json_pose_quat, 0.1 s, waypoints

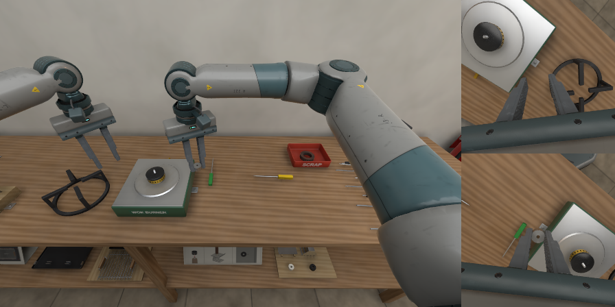R 576 -28 136, -1 -1 -100, -20 98 0, 23. L 661 242 145, -1 0 -100, -50 87 0, 42. Base. Head -15 40. Camera 139 -20 546, 74 -19 -65, -25 -97 0
{"right": {"position": [0.576, -0.028, 0.136], "rotation": [0.006, 0.099, -0.995, 0.003], "gripper": 0.023}, "left": {"position": [0.661, 0.242, 0.145], "rotation": [0.003, 0.259, -0.966, 0.001], "gripper": 0.042}, "base": [0.000, 0.000, 0.000], "head": [-0.255, 0.702]}

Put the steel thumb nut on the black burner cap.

{"right": {"position": [0.606, 0.064, 0.145], "rotation": [0.002, 0.236, -0.972, 0.001], "gripper": 0.019}, "left": {"position": [0.685, 0.328, 0.143], "rotation": [0.000, 0.258, -0.966, -0.004]}, "base": [0.000, 0.000, 0.001], "head": [-0.240, 0.700]}
